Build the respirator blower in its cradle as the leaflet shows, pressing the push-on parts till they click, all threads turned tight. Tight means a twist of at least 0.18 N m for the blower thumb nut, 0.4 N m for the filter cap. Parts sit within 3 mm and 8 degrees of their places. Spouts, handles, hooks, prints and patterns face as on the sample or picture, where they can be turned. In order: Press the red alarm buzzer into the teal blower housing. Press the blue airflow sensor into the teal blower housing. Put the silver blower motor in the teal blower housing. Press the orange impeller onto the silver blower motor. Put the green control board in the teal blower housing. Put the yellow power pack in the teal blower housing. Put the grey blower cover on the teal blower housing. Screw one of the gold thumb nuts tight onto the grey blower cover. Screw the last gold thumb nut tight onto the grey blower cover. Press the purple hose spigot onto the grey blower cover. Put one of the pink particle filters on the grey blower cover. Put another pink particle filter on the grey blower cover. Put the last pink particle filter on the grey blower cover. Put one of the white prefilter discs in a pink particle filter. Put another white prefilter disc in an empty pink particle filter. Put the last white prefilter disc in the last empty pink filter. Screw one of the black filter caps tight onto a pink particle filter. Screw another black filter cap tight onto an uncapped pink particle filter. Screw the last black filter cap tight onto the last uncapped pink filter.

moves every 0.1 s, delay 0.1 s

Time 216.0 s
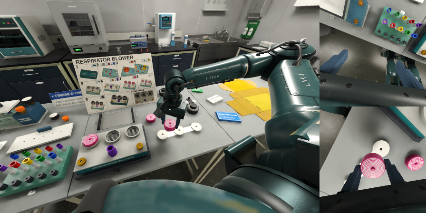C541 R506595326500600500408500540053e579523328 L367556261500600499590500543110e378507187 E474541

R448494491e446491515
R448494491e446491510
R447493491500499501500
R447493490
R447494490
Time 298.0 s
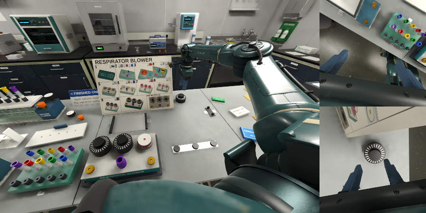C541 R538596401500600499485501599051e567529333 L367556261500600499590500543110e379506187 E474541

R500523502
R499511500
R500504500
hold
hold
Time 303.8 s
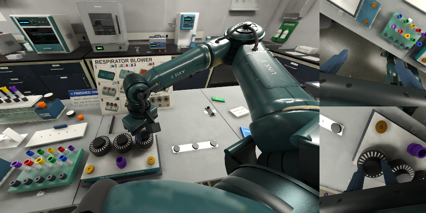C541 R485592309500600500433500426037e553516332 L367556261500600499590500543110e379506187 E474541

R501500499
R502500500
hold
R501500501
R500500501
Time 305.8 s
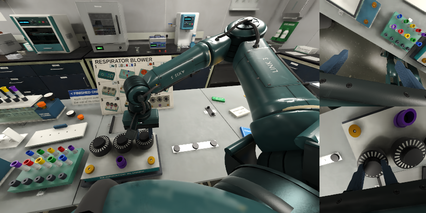C541 R485593309500600500400500499037e553513332 L367555261500600499590500543110e379506187 E474541

R501500500499549500500e499493498
R501500500499549501500
R501500500499545501500
R501500500499529501500
hold
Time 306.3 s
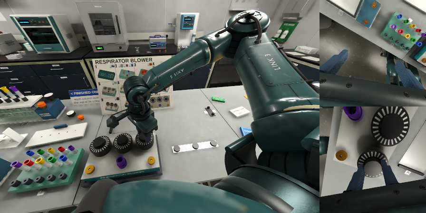C541 R485593309500600500440500580037e551510330 L367556261500600499590500543110e379506187 E474541

hold
R502500500499500500500
hold
hold
R500500500500500500500
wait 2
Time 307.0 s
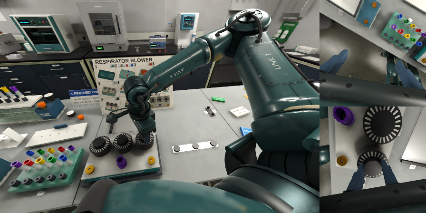C541 R485593309500600500445500583037e551510330 L367556261500600499590500543110e379506187 E474541

hold
R501500500500500500510
R500500500500500500507
R500500500500498500500
R500500500499481500500
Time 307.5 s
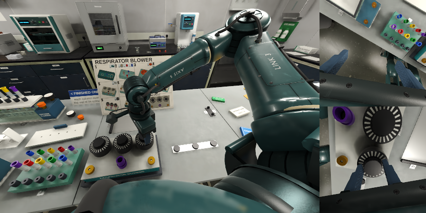C541 R485593309500600500444500583044e551510330 L367556261500600499590500543110e379506187 E474541

R501500499500461500500
R501500500500450500500
R501500500500448500500
R500500500500448500500e502505502
R500500499500447500500
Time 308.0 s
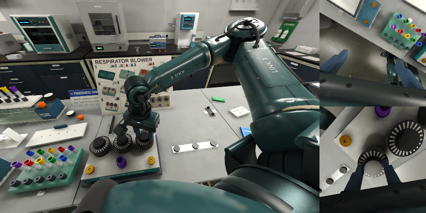C541 R485593309500600499402500521044e553514332 L367556261500600499590500543110e379506187 E474541

R500500500501447501500
R500500500501447501500
R500500500500447500500e501504501
R500500500500448500500
R500500500501448500500
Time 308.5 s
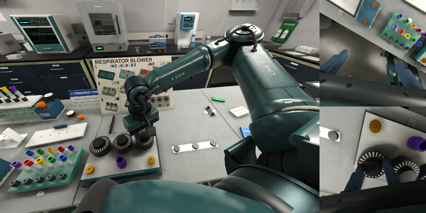C541 R485593309500600499435499424044e554517333 L367556261500600499590500543110e379506187 E474541

R500500500501447500500
R500500500500447500500
R500500500500448500500e501503501
R500500500501448500500
R500500500501447500500
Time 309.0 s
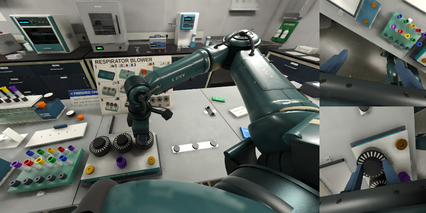C541 R485593309500600500526500403044e554520333 L367556261500600499590500543110e379506187 E474541

R500500500500447500500
R500500500500447500500e501504501
R500500500500448500500
R500500500500448500500
R500500500501447500500e501503501
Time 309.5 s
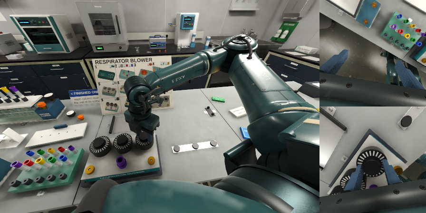C541 R485593309500600499591500459044e554523334 L367556261500600499590500543110e379506187 E474541

R500500500501447500500
R500500500500447500500
R500501500500448500500e500502500
R500500500500448500500
R500500500501448500500
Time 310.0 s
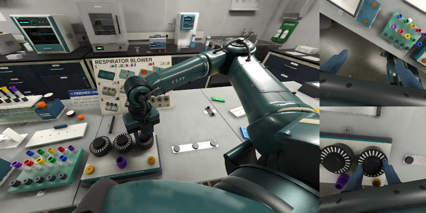C541 R485593309500600499579501561044e555525334 L367556261500600499590500543110e379506187 E474541

R500500500501448500500
R500500500500447500500
R500500500500447500500e500501500
R500500500500449500500
R500500500500465500500
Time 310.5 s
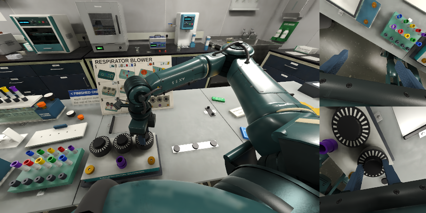C541 R485593309500600499504501600044e555527335 L367556261500600499590500543110e379506187 E474541

R500500500500485500500
hold
R500500500500500500488
hold
hold
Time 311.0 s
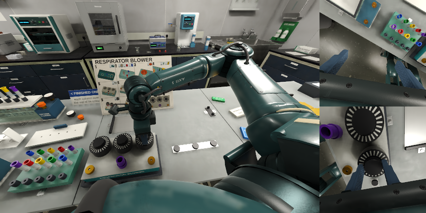C541 R485593309500600499482501598038e555527335 L367556261500600499590500543110e379506187 E474541

hold
hold
R500500499500500500493
R500500499500500500504
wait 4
R500500499500522500500
R500500499500544500500
R500500499500552500500e501495500
R500500499499552500500
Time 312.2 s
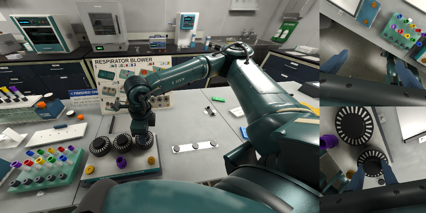C541 R485593309500600500523500597037e555526335 L367556261500600499590500543110e379506187 E474541

R500500499499553500500
R501500500499553500500e501496499
R501500500499553500500
R500500500499552500500
R500500500499553500500e499495499
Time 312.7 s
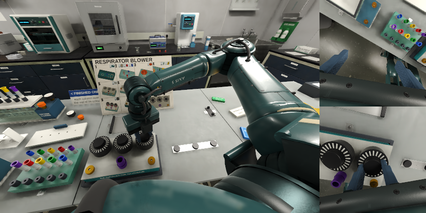C541 R485593309500600500589500545037e555525334 L367556261500600499590500543110e379506187 E474541

R501500500499553500500
R501500500499553500500
R501500500499552501500
R501500500499552501500e502496499
R501500500499553500500
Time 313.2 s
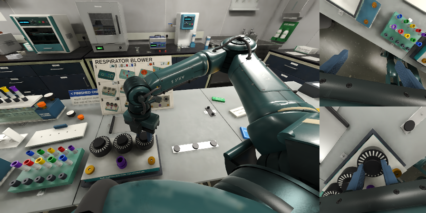C541 R485593309500600500582500443037e554522334 L367556261500600499590500543110e379506187 E474541

R501500500500553500500
R501500500499553500500e499494498
R501500500499552500500
R501500499499552500500
R502500499499553500500
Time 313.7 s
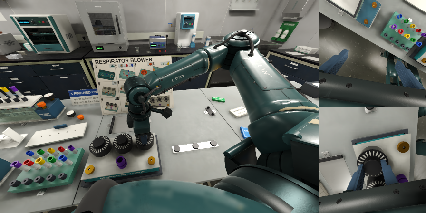C541 R485593309500600500508500400037e554520333 L367556261500600499590500543110e379506187 E474541

R502500499499553500500e499494498
R501500499499552500500
R501500499499552500500
R501500499498553501500
R501500499498553501500e501494498
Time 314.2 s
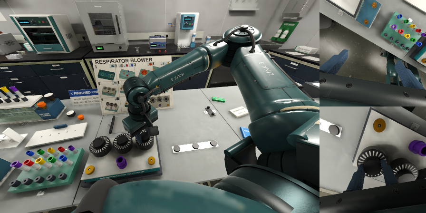C541 R485593309500600501422501437037e553517333 L367556261500600499590500543110e379506187 E474541

R501500499499552501500
R501500499499553501500
R501500499499553501500
R501500499499552501500e500493497
R500500499499552501500
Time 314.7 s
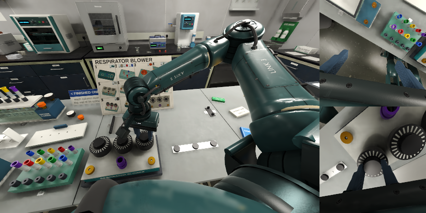C541 R485594309500600500408501538037e552514331 L367556261500600499590500543110e379507187 E474541

R500500499499549501500
R500500499500531501500
R500500499500512500500
hold
hold
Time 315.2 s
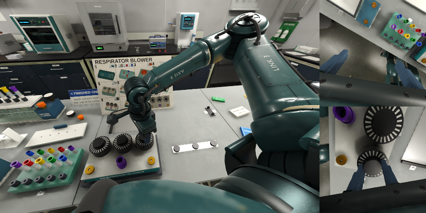C541 R485594309500600500443500582037e552512331 L367556261500600499590500543110e379506187 E474541

R500500499500499500510
R500500499500499500507
hold
hold
R500500500500496500500
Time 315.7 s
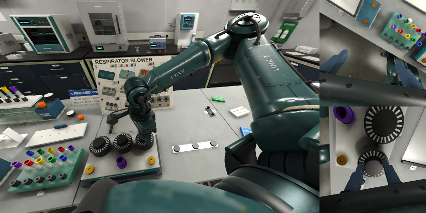C541 R485594309500600500443500582044e552512331 L367556261500600499590500543110e379506187 E474541

R500500500500477500500
R500500500500457500500
R500500501500447500500e502506502
R500500501501445500500
R500500500501444501500
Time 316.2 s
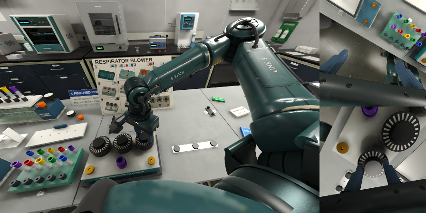C541 R485594309500600499405500533044e552515332 L367556261500600499590500543110e379506187 E474541

R500500499500444500500
R501500500500444500500e501504501
R500500500500444500500
R500500500501445500500
R500500500501445500500
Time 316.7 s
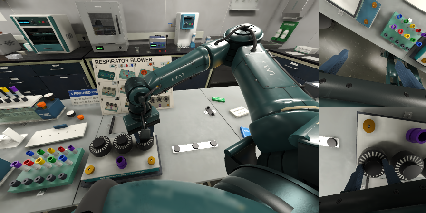C541 R485594309500600499418500443044e553517333 L367556261500600499590500543110e379506187 E474541

R500500500500444500500
R500500500500444500500e501504501
R500501500500445500500
R500500500500445500500
R500500500500445500500e501504501
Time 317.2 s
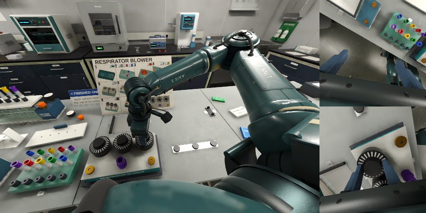C541 R485594309500600499517499401044e554522334 L367556261500600499590500543110e379506187 E474541

R500500500500444501500
R500500500501444501500
R500500500501448500500
R500500500500467500500
Re499497499
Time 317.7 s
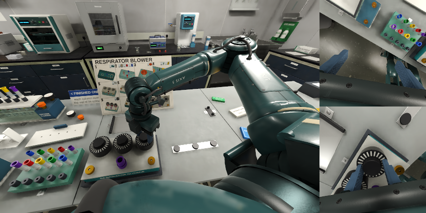C541 R485594309500600500591500458044e555524334 L367556261500600499590500543110e379506187 E474541

hold
R500500500500500500488
hold
hold
hold
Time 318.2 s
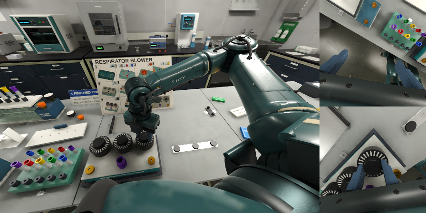C541 R485594309499600499593501462038e555523334 L367556261500600499590500543110e379506187 E474541

hold
R501500500500500499493
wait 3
R501500500500523499500
R501500500500545499500
R501500500499554499500
R501500500499555499500
R501500500499555499500e499494499
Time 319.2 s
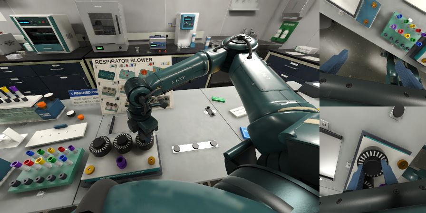C541 R485594309499600500554500416038e554522334 L367556261500600499590500543110e379506187 E474541

R501500499499555499500
R501500499498555500500
R501500499498556500500e499493498
R501500499498556500500
R501500499498555500500
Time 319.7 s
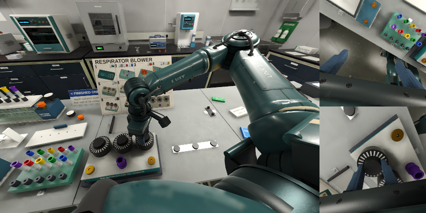C541 R485594309500600501456501410038e553518333 L367556261500600499590500543110e379506187 E474541

R501500499498555500500
R501500499498555501500
R501500499498555501500e501494498
R501500499498555501500
R501500499499555501500
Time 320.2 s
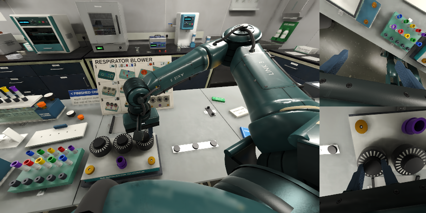C541 R485594309501600500401501489038e552516332 L367556261500600499590500543110e379506187 E474541

R501500499499551501500
R501500499499533501500e501495498
R501500500500515501500
R501500500500505500500
hold
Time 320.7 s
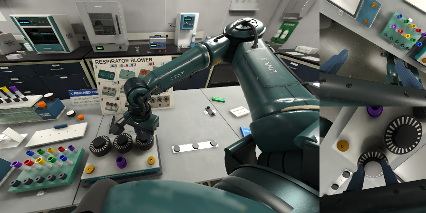C541 R485594309500600500411500545037e552514332 L367556261500600499590500543110e379506187 E474541

hold
R502500501500502500510
R502500501500502500507
hold
hold
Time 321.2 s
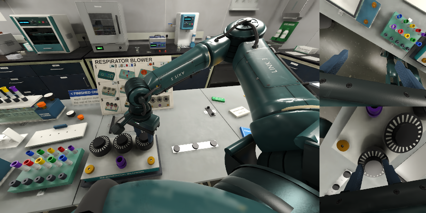C541 R485594309500600500411500546044e552514332 L367556261500600499590500543110e378506187 E474541

R499498500
R500489500
R501476499500500500540
R504463499500500500540
R510454498500500500540
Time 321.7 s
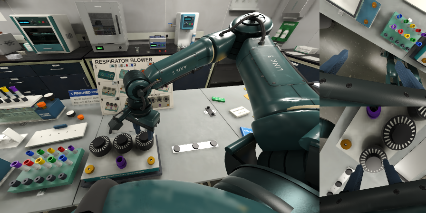C541 R486585309500600500411500546056e555510330 L367556261500600499590500543110e379506187 E474541

R522455496500500500534
R533462494
R538472494
R537480494
R528487495
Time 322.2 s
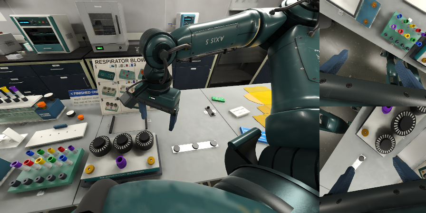C541 R502566306499600500411499546090e575506323 L367556261500600499590500543110e378506187 E474541

R517493497
R507498499
hold
R500500500
hold
